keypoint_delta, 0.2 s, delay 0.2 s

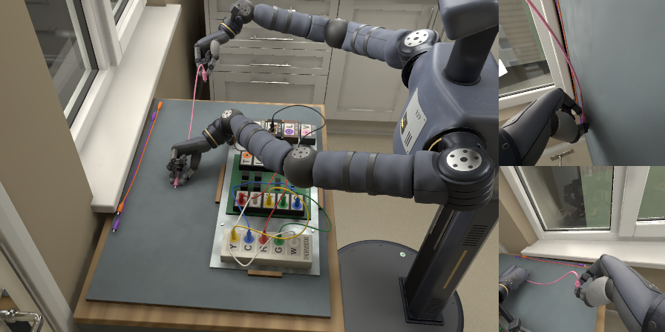R -131 829 1223, -6 71 -70, -100 0 9, 0, tips 14 39 124, 15 59 127, 6 45 63, -10 43 56, -22 42 50. L -192 955 883, -28 53 -80, 95 1 -32, 0, tips 15 -39 123, 15 -61 126, 7 -44 71, -10 -40 62, -21 -39 56. Base. Camera 977, 0 71 70, 100 -1 0

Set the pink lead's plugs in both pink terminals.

R499500500500500500500500500t501511496i502487496m500500500r500500500l500500500 L500489498507501499498502501t501493498i502512496m500500495r500500496l500500497 B500500500
